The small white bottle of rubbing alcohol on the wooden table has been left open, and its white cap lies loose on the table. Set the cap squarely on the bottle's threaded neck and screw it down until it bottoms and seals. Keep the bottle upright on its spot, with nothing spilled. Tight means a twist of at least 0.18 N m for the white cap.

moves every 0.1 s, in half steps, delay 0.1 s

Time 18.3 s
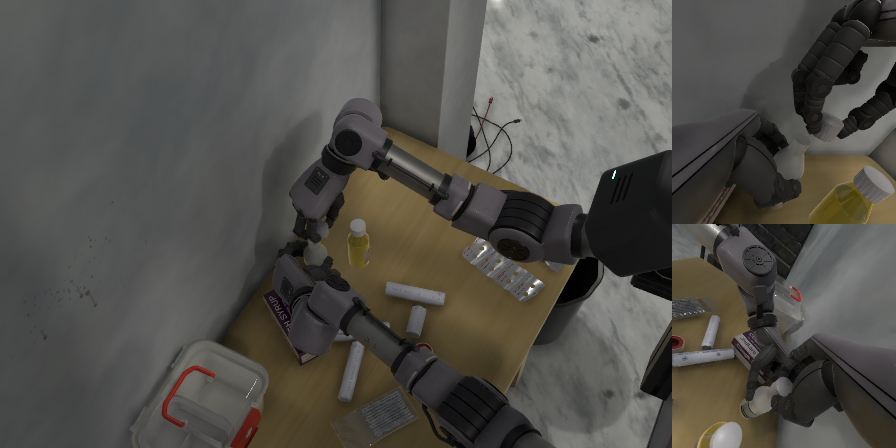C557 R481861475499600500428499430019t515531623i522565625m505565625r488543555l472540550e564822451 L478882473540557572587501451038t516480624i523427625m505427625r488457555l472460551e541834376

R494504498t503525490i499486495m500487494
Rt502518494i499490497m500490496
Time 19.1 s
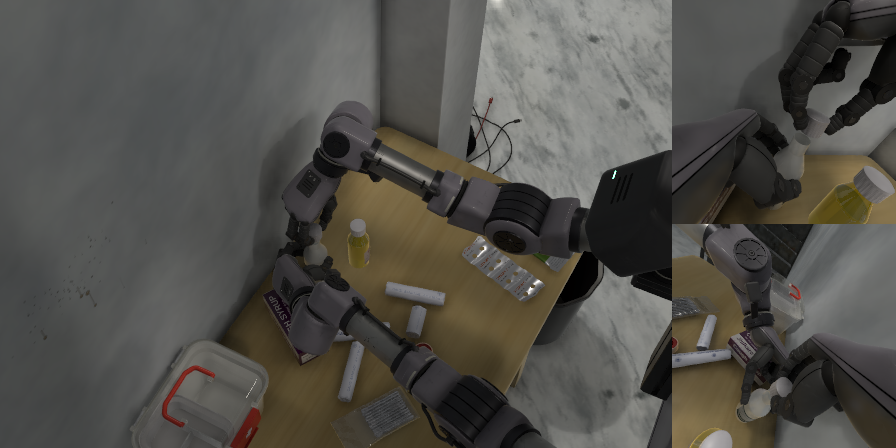C557 R479861474499600500428500430019t515531623i522565625m505565625r488543555l472540550e562818451 L478882473540557572587501451038t516480624i523428625m505427625r488457555l472460551e540833376

R500502500
R498506499
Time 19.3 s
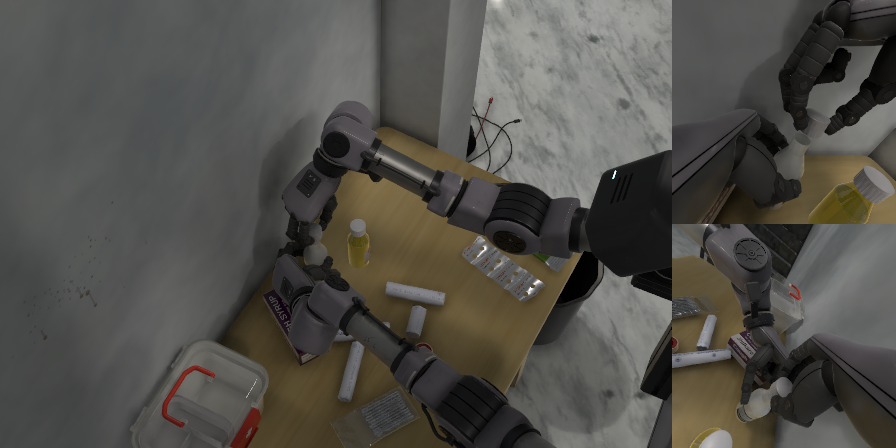C557 R479861474499600500428500430019t515530623i522565625m505565625r488543555l472540550e562818451 L478882473540557572587501451038t516480624i523427625m505427625r488457555l472460551e540833376

R498510499
R498512499
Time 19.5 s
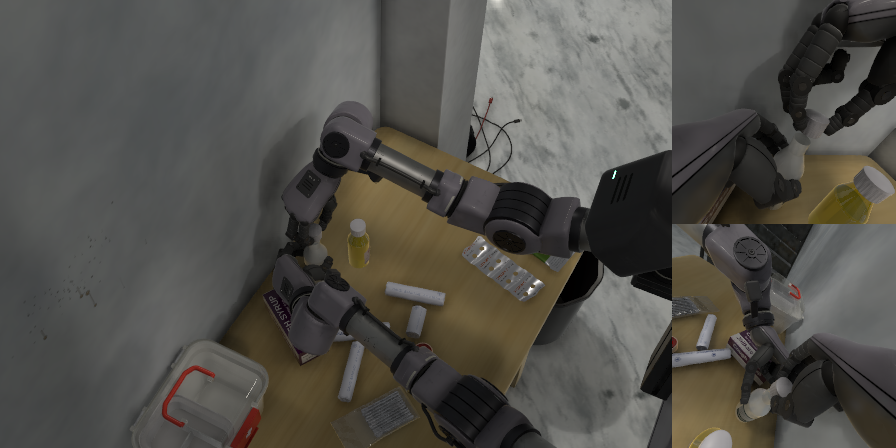C557 R479862474499600500428500430019t515530623i522565625m505565625r488543555l472540550e562817451 L478882473540557572587501451038t516480624i523427625m505427625r488457555l472460551e540833376

R498512499
R500512500
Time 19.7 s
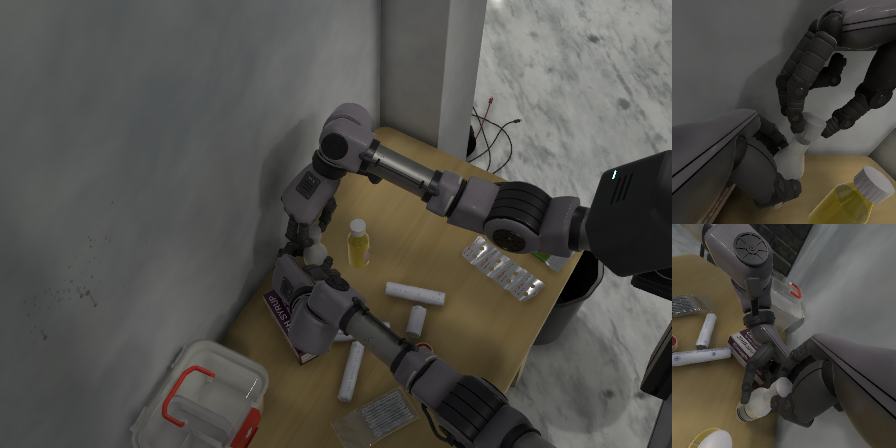C557 R479863474499600500428500430019t515530623i522565625m505565625r488543555l472540550e562817451 L478882473540557572587501451038t516480624i523427625m505427625r488457555l472460551e540833376

R501512498
R503512499
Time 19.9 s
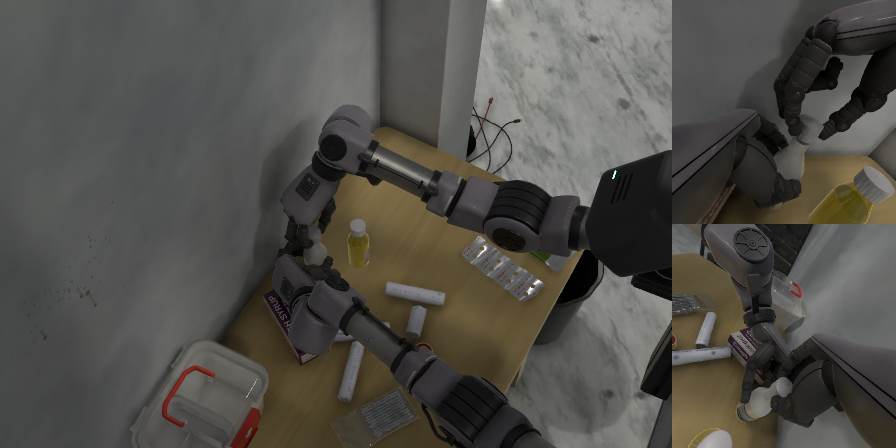C557 R479864474499600500428500430019t515530623i522565625m505565625r488543555l472540550e562816451 L478882473540557572587501451038t516480624i523428625m505427625r488457555l472460551e540833376

R501512498
R500512500
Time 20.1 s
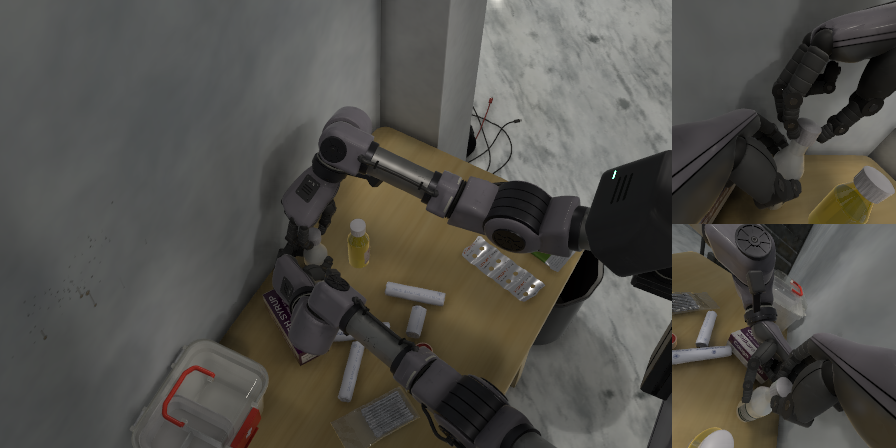C557 R479865474499600500428500430019t515530623i522565625m505565625r488543555l472540550e562817451 L478882473540557572587501451038t516480624i523427625m505427625r488457555l472460551e540833376

R500510500
R500510500 Lt502465488
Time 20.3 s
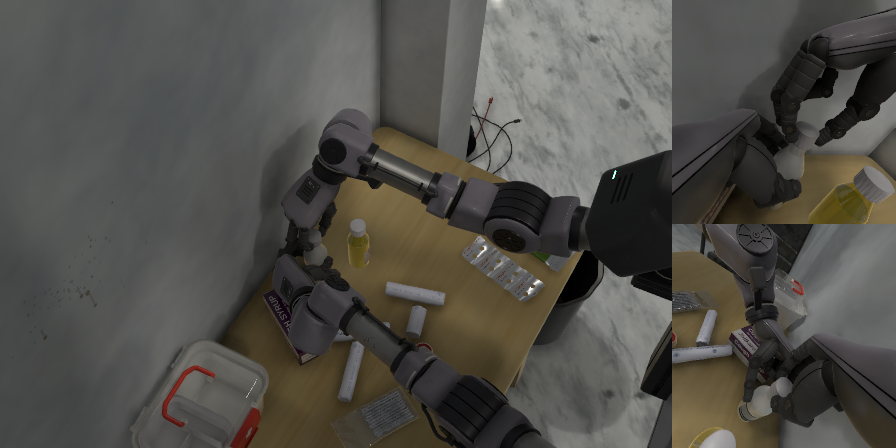C557 R479867474499600500428500430019t515530623i522565625m505565625r488543555l472540550e562817451 L478882473540557572587501451038t516480624i523428625m505427625r488457555l472460551e540833376

R502512501
R500512500
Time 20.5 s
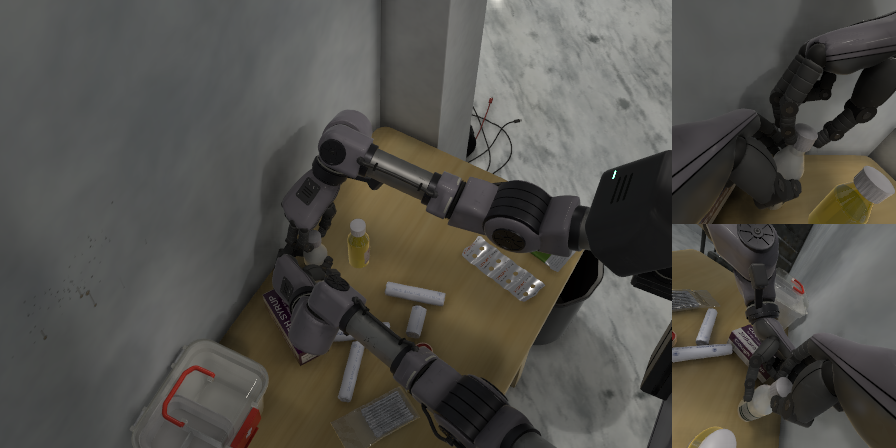C557 R479868474499600500428500430019t515530623i522565625m505565625r488543555l472540550e562816451 L478882473540557572587501451038t516480624i523428625m505427625r488457555l472460551e540833376

R501510498
R503500499t501521493i499489497m500489496 L501500498500500500500
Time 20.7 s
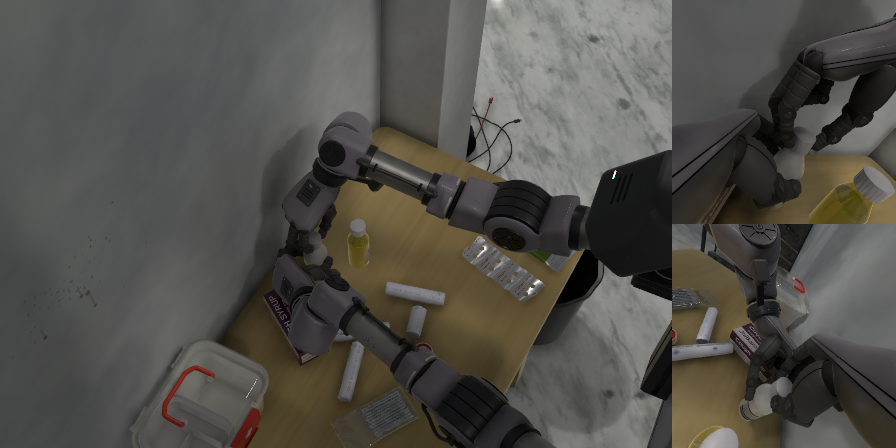C557 R478869474499600500428499430019t515530623i522565625m505565624r488543555l472540550e562816451 L478882473540557572587501451038t515480624i523427625m505427625r488457555l472460551e540833376

Rt501522492i499488496m500489495
R503502499m500488495
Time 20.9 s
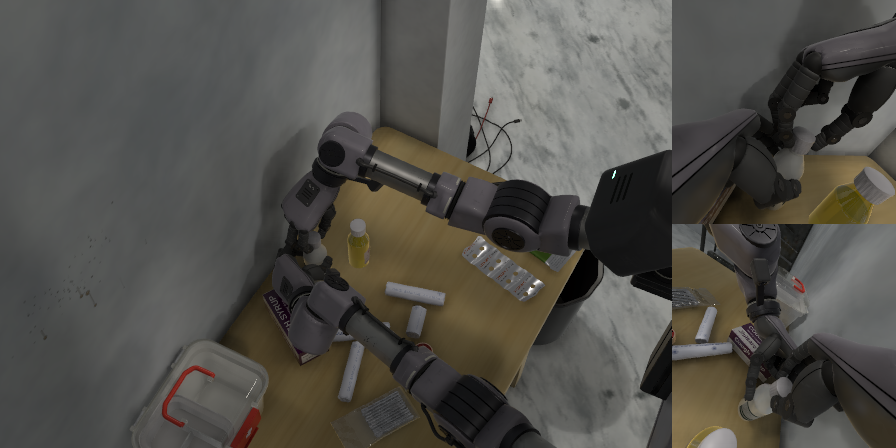C557 R478868474499600500428499430019t515530623i522565625m505565624r488543555l472540550e562816451 L478881473540557572587501451038t515480624i523427625m505427625r488457555l472460551e540834376

L500502500
hold
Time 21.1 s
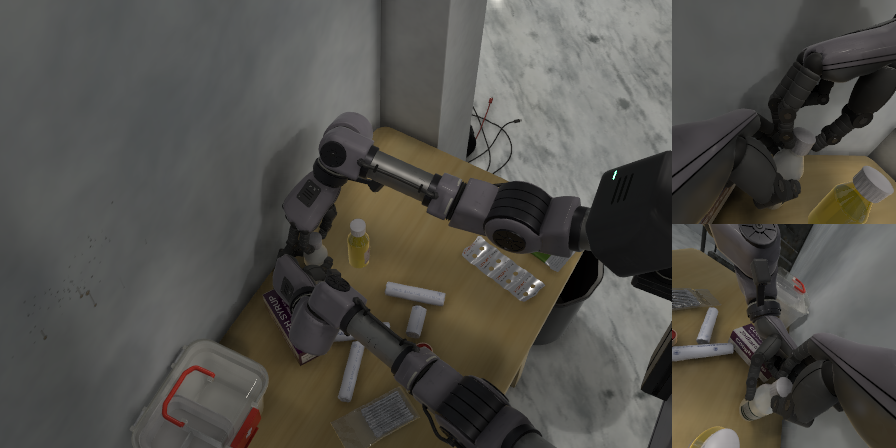C557 R479869474499600500428499430019t515531623i522565625m505565624r488543555l472540550e562817451 L478881473540557572587501451038t515480624i523427625m505427625r488457555l472460551e540834376

hold
R500502500500522500500t501519494i499490497m500490496
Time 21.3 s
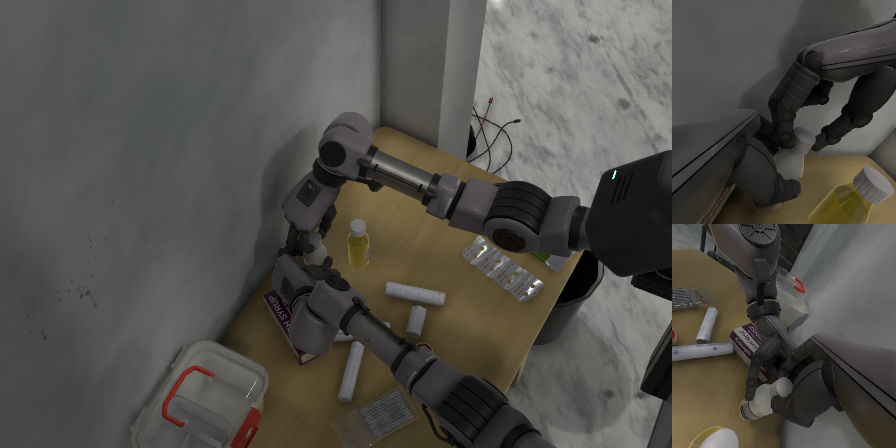C557 R479869474499600500428499430019t515530623i522565625m505565624r488543555l472540550e562817451 L478881473540557572587501451038t515480624i523428625m505427625r488457555l472460551e540834376

R501500498500544500500
R502502494500552500500t502521493m500489496
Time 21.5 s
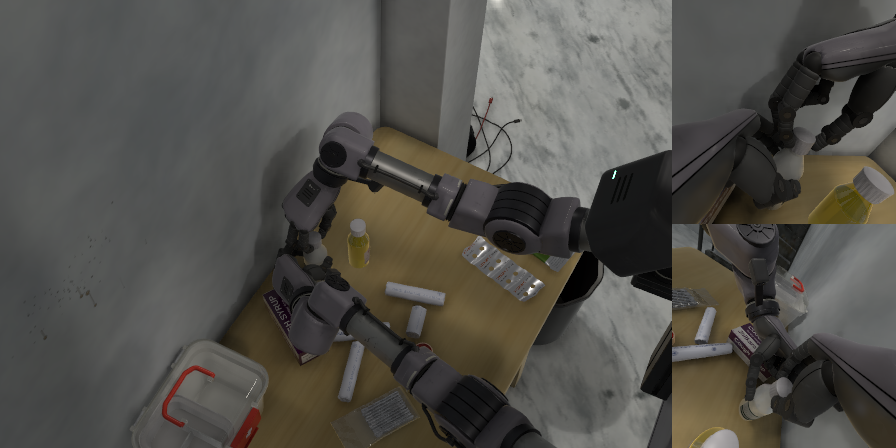C557 R478869474499600500424500434019t515530623i522565625m505565624r488543555l472540550e563821450 L478881473540557572587501451038t515480624i523427625m505427625r488457555l472460551e540834376

R502502496500558500500t503526490i499487496m500487494
R498502499500576500500t504529488i499486495m500485493
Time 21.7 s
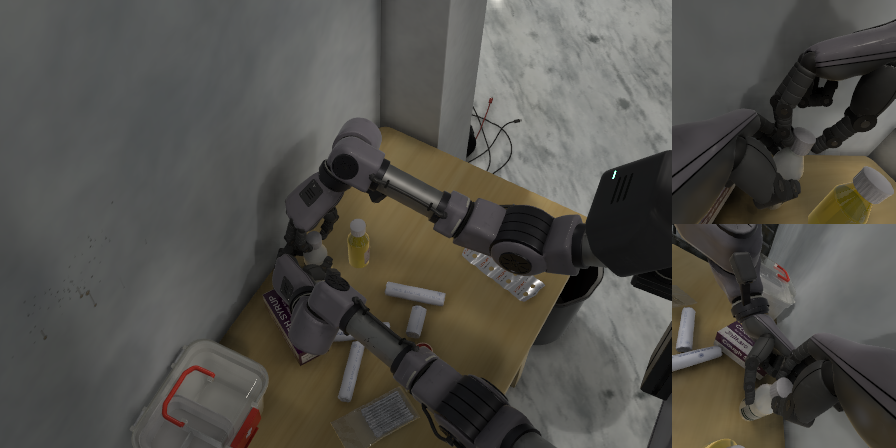C557 R479869474499600500413500450019t514530623i522564624m505565624r488543555l472540550e566830446 L478881473540557572587501451038t514480624i523427625m505427625r488457555l472460551e540833376

R498502499500594500500
R500502496500598500500t505529488i499486495 L501504498
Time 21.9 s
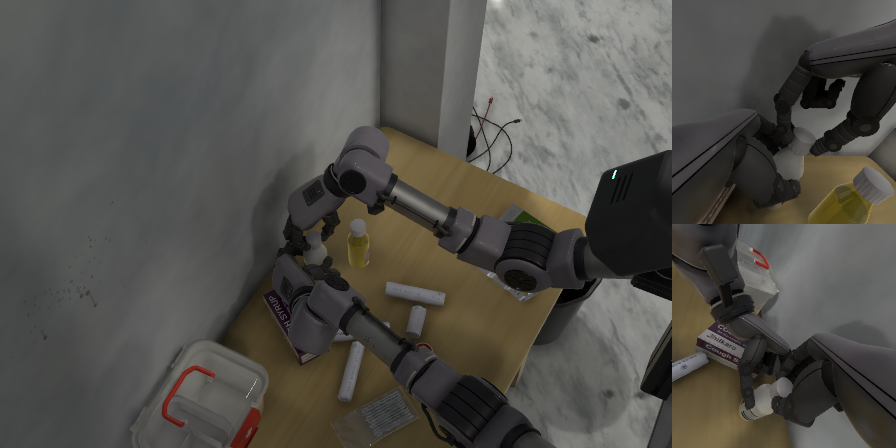C557 R479869474499600500403500474019t514530623i522564624m505565624r488543555l472540550e568837442 L478881473540557572587501451038t514480624i523427625m505427625r488457555l472460551e540833376

R499502497501600498500
R498502499501600498500
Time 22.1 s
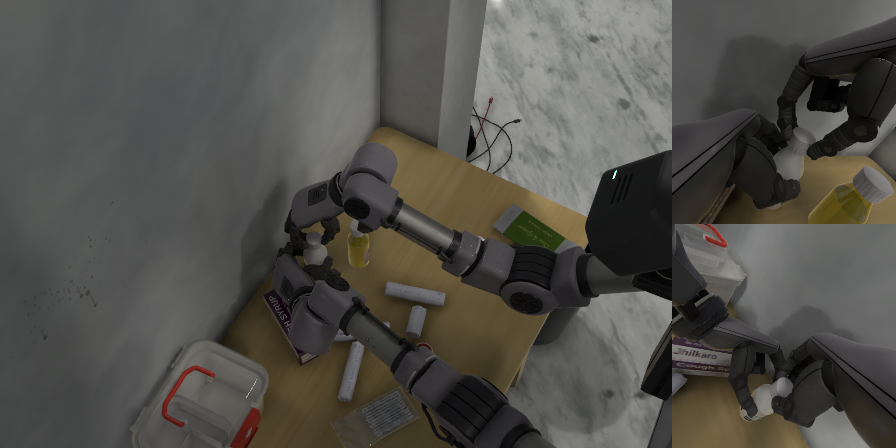C557 R479869473499600500400499509019t514531623i522564624m505565624r488543555l472540550e569842434 L478881473540557572587501451038t514480624i523427625m505427625r488457555l472460551e540833376

R498502499501600498500 L501506498
R498502499503602499500
